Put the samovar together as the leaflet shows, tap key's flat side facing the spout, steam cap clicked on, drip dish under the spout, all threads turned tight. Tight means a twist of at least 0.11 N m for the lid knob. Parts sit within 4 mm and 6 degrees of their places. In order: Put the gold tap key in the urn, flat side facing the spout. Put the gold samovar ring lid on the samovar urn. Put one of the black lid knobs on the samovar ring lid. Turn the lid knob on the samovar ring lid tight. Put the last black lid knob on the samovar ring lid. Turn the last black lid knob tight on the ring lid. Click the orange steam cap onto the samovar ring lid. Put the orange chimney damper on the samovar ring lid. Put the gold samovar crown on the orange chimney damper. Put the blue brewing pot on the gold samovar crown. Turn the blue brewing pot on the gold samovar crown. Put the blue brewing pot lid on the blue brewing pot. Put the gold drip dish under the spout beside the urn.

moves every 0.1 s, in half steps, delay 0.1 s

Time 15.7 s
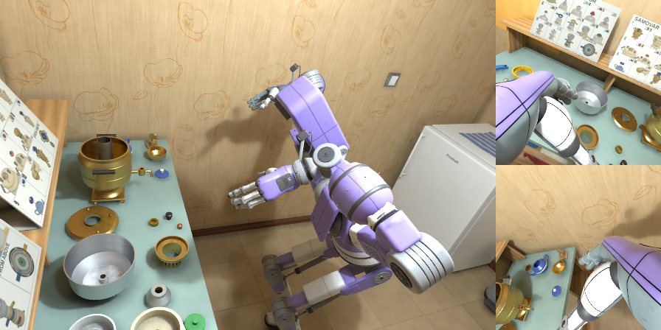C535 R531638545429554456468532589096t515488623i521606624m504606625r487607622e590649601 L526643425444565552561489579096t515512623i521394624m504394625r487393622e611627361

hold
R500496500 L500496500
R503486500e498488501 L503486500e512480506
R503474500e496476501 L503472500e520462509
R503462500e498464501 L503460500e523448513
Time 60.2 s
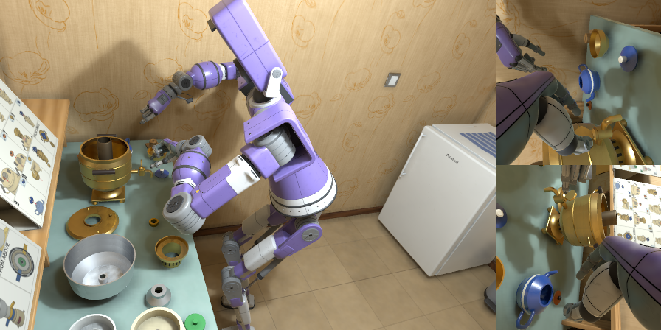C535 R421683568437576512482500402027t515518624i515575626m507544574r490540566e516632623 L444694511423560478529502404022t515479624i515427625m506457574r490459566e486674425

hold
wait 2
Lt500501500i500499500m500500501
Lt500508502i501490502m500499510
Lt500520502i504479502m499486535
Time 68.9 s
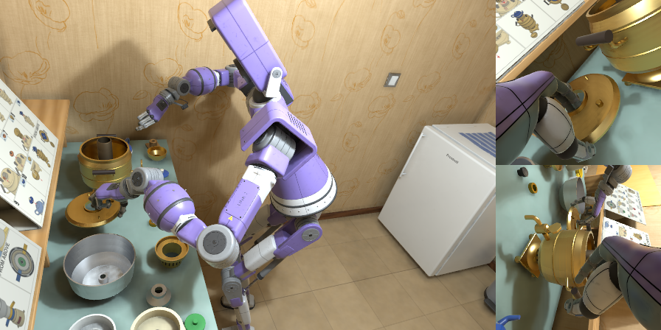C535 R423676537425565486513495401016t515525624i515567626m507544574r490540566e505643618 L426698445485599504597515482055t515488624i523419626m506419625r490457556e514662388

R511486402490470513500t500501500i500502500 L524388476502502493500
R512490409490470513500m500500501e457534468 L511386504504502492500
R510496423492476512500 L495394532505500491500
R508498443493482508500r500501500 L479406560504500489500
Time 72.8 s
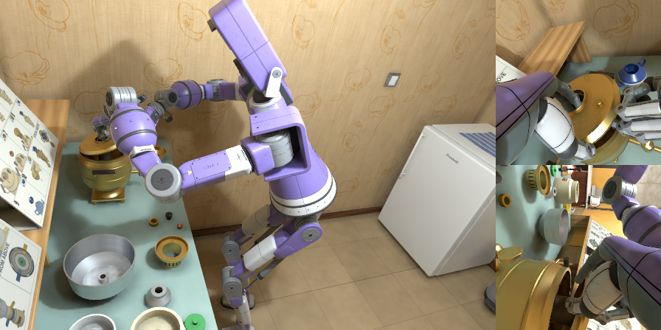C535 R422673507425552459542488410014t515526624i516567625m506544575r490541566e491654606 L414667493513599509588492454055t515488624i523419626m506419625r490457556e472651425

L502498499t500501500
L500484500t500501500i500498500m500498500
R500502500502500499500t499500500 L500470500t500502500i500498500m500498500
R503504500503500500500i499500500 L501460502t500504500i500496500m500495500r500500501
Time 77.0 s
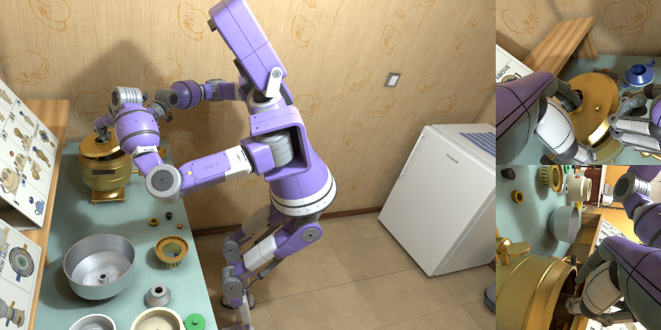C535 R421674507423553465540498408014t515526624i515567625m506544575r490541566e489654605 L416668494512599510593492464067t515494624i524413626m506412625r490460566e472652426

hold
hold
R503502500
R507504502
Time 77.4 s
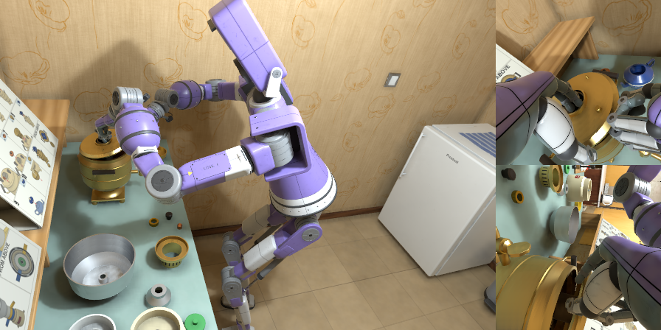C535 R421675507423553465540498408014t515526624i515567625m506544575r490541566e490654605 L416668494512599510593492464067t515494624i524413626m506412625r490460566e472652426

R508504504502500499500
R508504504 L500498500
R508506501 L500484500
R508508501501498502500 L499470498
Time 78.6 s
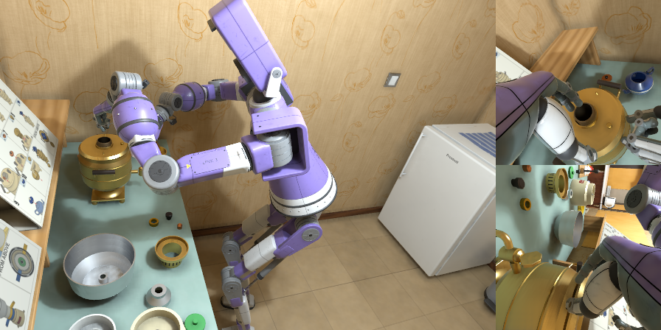C535 R426679509423553465541499409014t515526624i515567625m506544575r490541566e493655608 L415657494512599510593492464067t515494624i524413626m506412625r490460566e470646427

hold
hold
R500500500502500499500
hold
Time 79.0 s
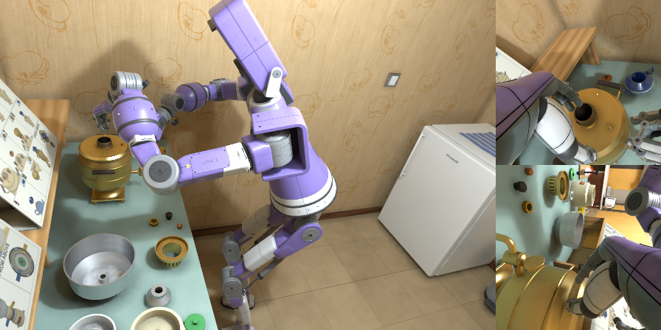C535 R427679509423553465541499409014t515526624i515567625m506544575r490541566e494654608 L415657494512599510593492464067t515494624i524413626m506412625r490460566e470646427

hold
R517486509 L511506478501498502500t500497500i500502500m500503500
R529476523500504500500 L524512453500494503500t500492500i500508500m500508500
R520482551503514495500 L537516424497490502500t500488500i500511500m500512500e536518430
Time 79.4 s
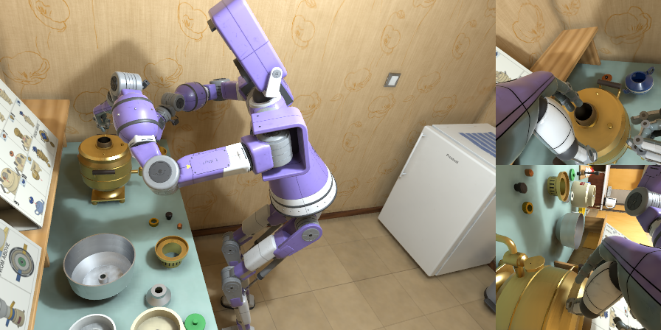C535 R429678511423554465541500409014t515526624i515567625m506544575r490541566e496652611 L417658491511599511593493464064t515493624i524414626m506414625r490460566e472648423

R498496578504524489500 L546518410497488502500t500489500i500511500m500512500e548518419
R484506595504530486500 L548524403498490501500t500498500i499501500m500501500e558520415
R479512601503532485500 L548528403497490500500t500492499i499504499m500504499r500500499e566520416
R477514603505532483500 L550526402497490500500t500498500i500503500m500502500r500500501
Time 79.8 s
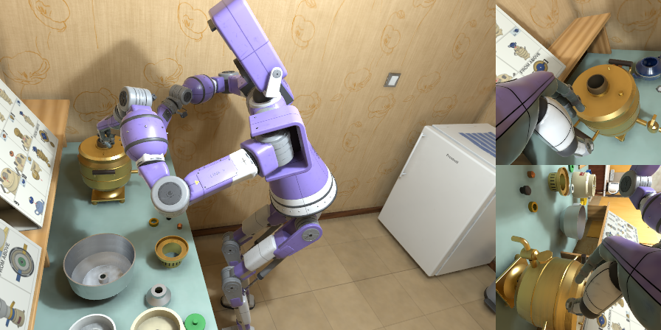C535 R429677527423560480524500403014t515526624i515567625m506544575r490541566e506644618 L426662473508599510596495472044t515483625i524423626m506424626r490460566e483652406

R477512603503532482500 L551526403498490501500t500500499i500501500m500501500
R479512601502532483500 L552528405498490501500t500494499i500504499m500504499r500500499
R480512603500534484500 L554528404497490500500t500499500i500501500m500501500r501500500
R482512596500532484500 L554528408497492500500t500494500i500503500m500503500r500500499
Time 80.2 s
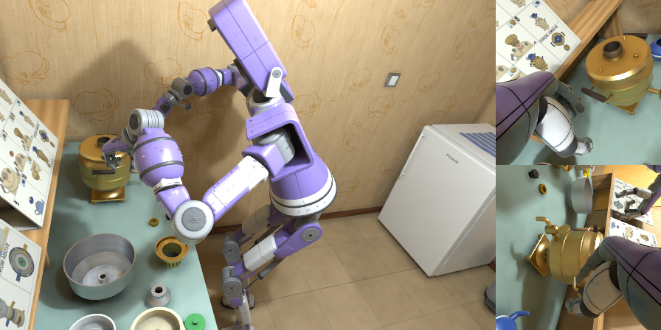C535 R425680547427568497504500400014t515526624i515567625m506544575r490541566e511638621 L435667455506599510598496478038t515480624i523426625m506426625r490460566e497654393

R481510589499528486500 L558530405497490500500t501490498i500506499m500505499r500500497
R487508567500520490500 L560530406497490500500t500502500i500499500m500499500r500500501
R492506545501514494500 L561528410497490500500t500505501r500500501
R496504524502508496500 L564530413498490501500
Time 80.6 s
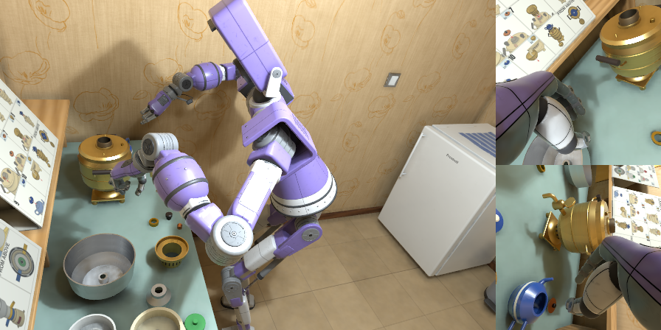C535 R422682565435575509485499401014t515526624i515567625m506544575r490541566e516633623 L447673436505600508599496485025t516472623i523431624m506431624r490460564e520648379

L563528419498490501500
L564528420497490500500e597306502
L569528422497490500500
L573528419498488501500
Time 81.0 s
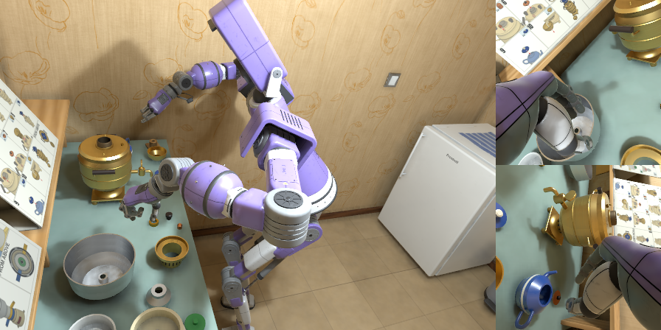C535 R421683568436576512482500402014t515526624i515567625m506544575r490541566e516632623 L462680417504600507600496493037t515479624i524427625m506427625r490460566e548607375

L577528423498488501500
L579530426498486501500
L582532430497486500500
L585532430499486498500
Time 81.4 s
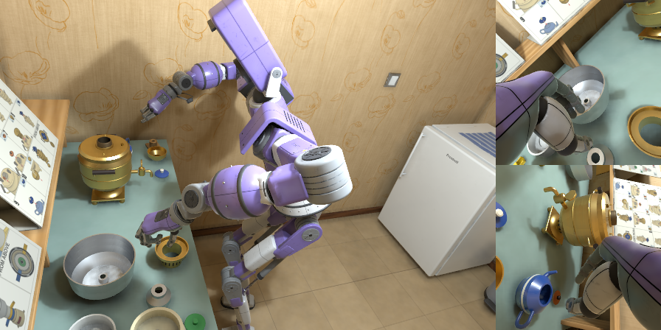C535 R421683568436576512482500402014t515526624i515567625m506544575r490541566e516632623 L478686401502600506600497502037t515479624i524427625m506427625r490460566e560592383

L584532433499486498500
L584534433497486500500
L586536434497484500500
L587538433497482500500
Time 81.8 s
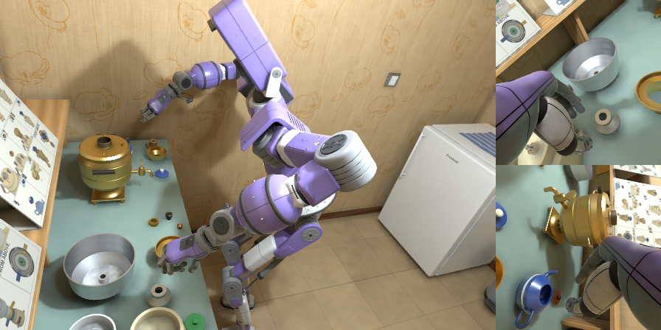C535 R421683568436576512482500402014t515526624i515567625m506544575r490541566e516632623 L495693387502600505599498512037t515479624i524427625m506427625r490460566e571591388

L584540435496482498500
L579544435496480498500
L573548431496478498500
L561554426494476499500
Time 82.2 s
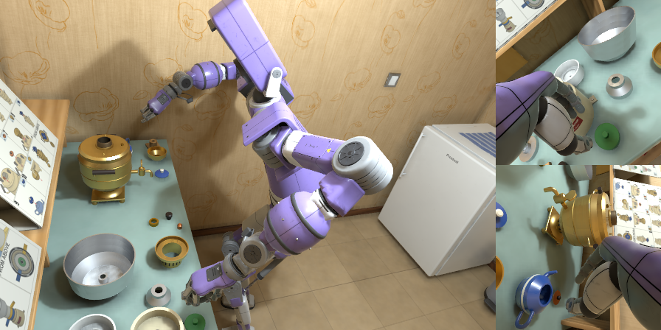C535 R421683568436576512482500402014t515526624i515567625m506544575r490541566e516632623 L512701374501600503597498526037t515479624i524427625m506427625r490460566e580596390

L547560421494472499500
L522562421494470499500
L500562426494470499500
L489548442494476499500
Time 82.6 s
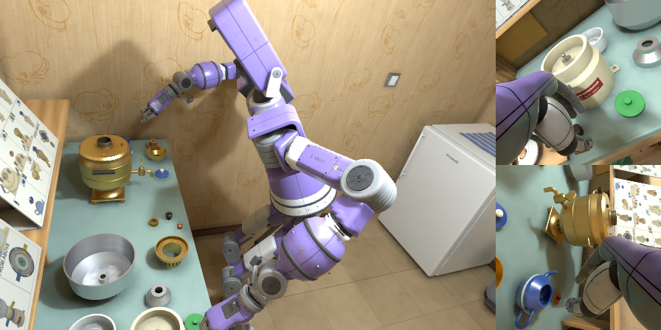C535 R421683568436576512482500402014t515526624i515567625m506544575r490541566e516632623 L520714357501600500589499545037t515479624i524427625m506427625r490460566e586612388

L490532462496484498500
L495514481497492500500
L498504491
hold
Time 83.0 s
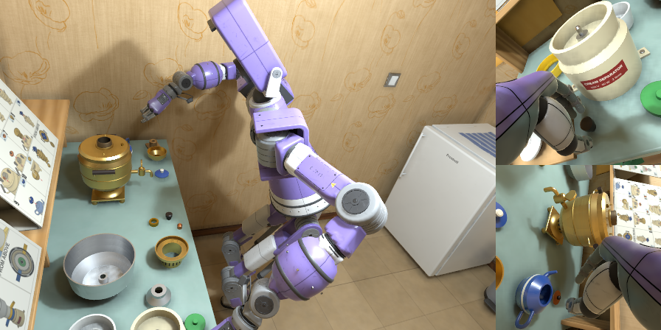C535 R421683568436576512482500402014t515526624i515567625m506544575r490541566e516632623 L518720350501600498585500553037t515479624i524427625m506427625r490460566e585619387

hold
L486516496499500498500
L478532492
L481538492
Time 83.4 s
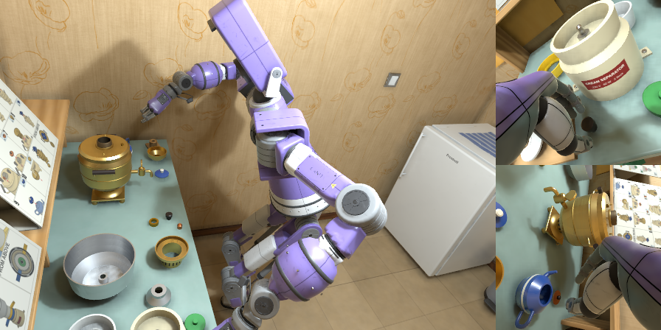C535 R421683568436576512482500402014t515526624i515567625m506544575r490541566e516632623 L516722350502600498585500553037t515479624i524427625m506427625r490460566e584623386

L492536496
L497522500
hold
hold
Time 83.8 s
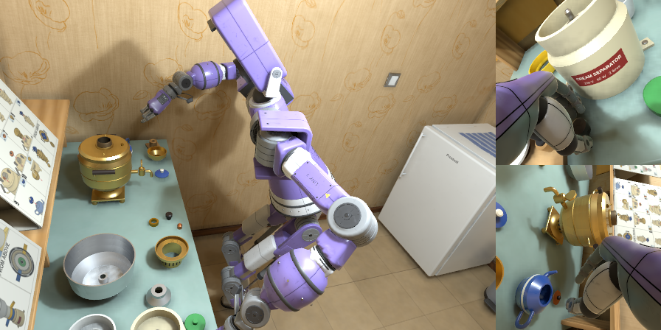C535 R421683568436576512482500402014t515526624i515567625m506544575r490541566e516632623 L515728349502600497585500553037t515479624i524427625m506427625r490460566e583627385

Lt500496500i500502500m500502500
Lt500494500i500504500m500504500
Li500504500m500504500
Lt500495500i500504500m500504500
Lt500496500i500504500m500504500
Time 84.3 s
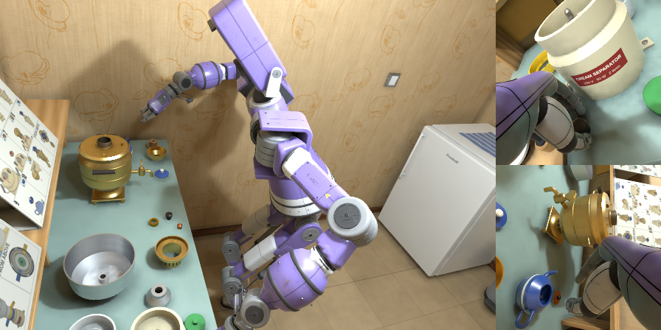C535 R421683568436576512482500402014t515526624i515567625m506544575r490541566e516632623 L515728349502600497585500553028t515473624i524431625m506431625r490460566e583627385

Lt500496500i500504500m500504500
Lt500496500i500504500m500504500
Lt499500500i500504500m500500501
Li500504500m500499500
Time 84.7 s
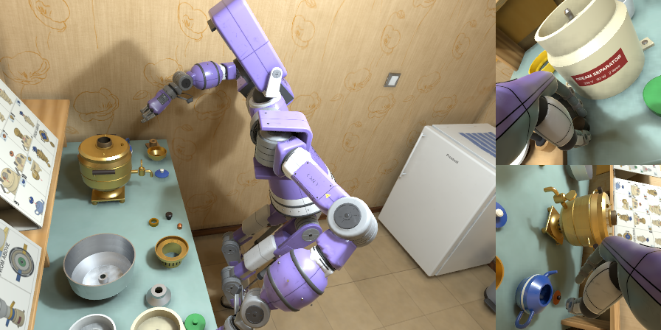C535 R421683568436576512482500402014t515526624i515567625m506544575r490541566e516632623 L515727349502600497585500553020t516470625i524436625m506434625r490460566e583627385

Li500505500
Lt501494499i500501500m500503499
Lt502487497i499502499m500506498r500499498
Lt502489498r500500497
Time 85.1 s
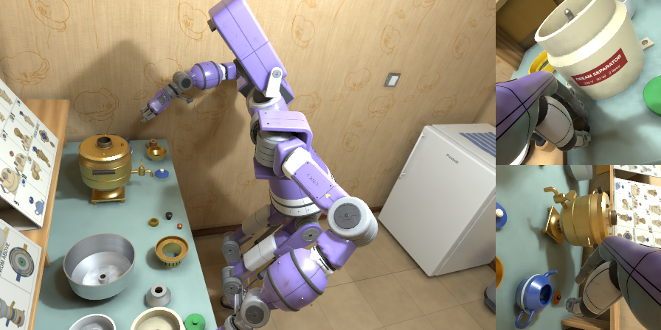C535 R421683568436576512482500402014t515526624i515567625m506544575r490541566e516632623 L515727349502600497585500553019t515470625i524438626m506434625r490460566e583627385

Lt501490497i499504498r500500497
Lt501489497i499505498m500506498r500500497
Li499506498r500500497
Lr500500497
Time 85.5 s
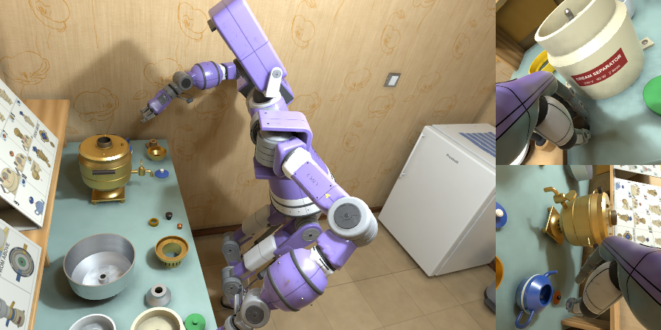C535 R421683568436576512482500402014t515526624i515567625m506544575r490541566e516632623 L515728349502600497585500553018t516468624i523437625m507434625r490460562e583627385

Lr500499497
Lr500499497e495494497
L502500499e489486493
Lr500499498e480478488
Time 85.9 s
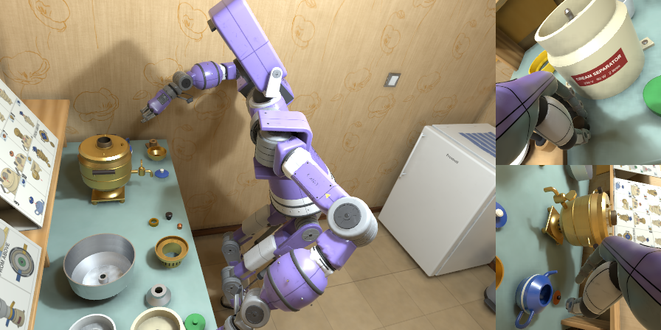C535 R421683568436576512482500402014t515526624i515567625m506544575r490541566e516632623 L515727349502600497585500553018t516469624i523437625m507435625r490459558e582627385

Le481478489
Le483482491
Lt500489497r500499499e478484489
Le480482491
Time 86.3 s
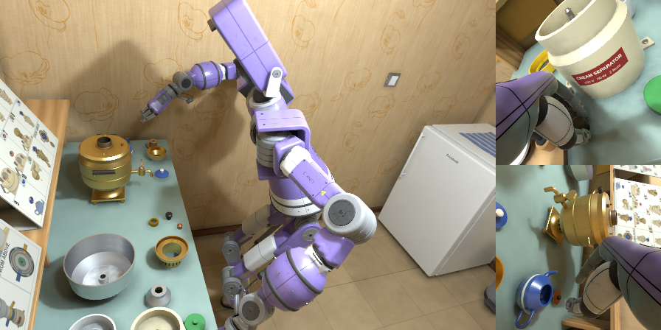C535 R421683568436576512482500402014t515526624i515567625m506544575r490541566e516632623 L515728349502600497585500553018t516469624i523437625m507435625r490458556e578622382

Le480486491
Le481486492
Le481486492
L501492502
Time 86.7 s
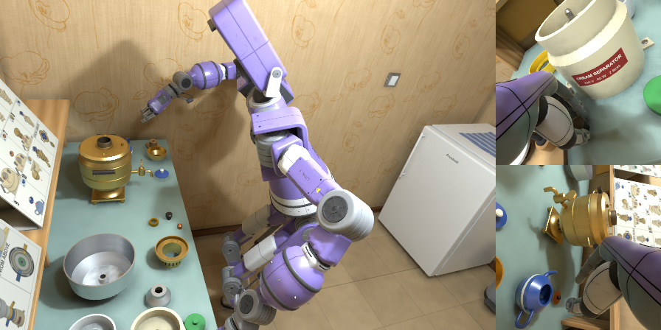C535 R421683568436576512482500402014t515526624i515567625m506544575r490541566e516632623 L515728349502600497585500553018t515469624i523437625m507435625r490457556e574619380

L502474503498498501500
L509458508e507456509
L518446516
L534446527
